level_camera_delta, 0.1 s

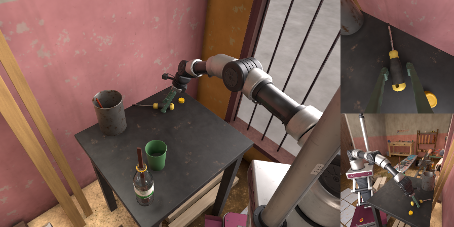R -20 861 946, -42 91 4, 10 0 99, 55. Camera 881, 1 70 72, 100 -1 0

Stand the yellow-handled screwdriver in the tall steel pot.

R500500500500501500460
